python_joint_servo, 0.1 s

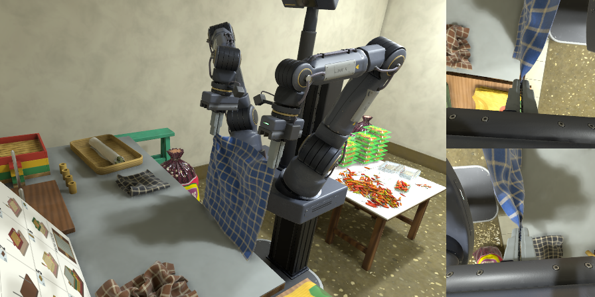R joints -31 20 21 96 -25 79 -32, 353 8 1054, 12 1 -99, 99 1 12, 2. L joints 17 -7 22 106 -18 76 -83, 354 268 1054, 12 0 -99, -99 0 -12, 2. Torso joints 446. Base. Camera 904 759 1390, -57 -72 -39, -80 59 7
right.servo_j([-0.545, 0.345, 0.367, 1.670, -0.441, 1.371, -0.557])
right.gripper.move(0.002)
left.servo_j([0.299, -0.130, 0.380, 1.853, -0.322, 1.323, -1.443])
left.gripper.move(0.002)
torso.move(0.446)
base.move(0.000, 0.000, 0.000)

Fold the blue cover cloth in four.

right.servo_j([-0.522, 0.253, 0.369, 1.679, -0.424, 1.434, -0.610])
right.gripper.move(0.000)
left.servo_j([0.261, -0.163, 0.427, 1.822, -0.302, 1.393, -1.384])
left.gripper.move(0.000)
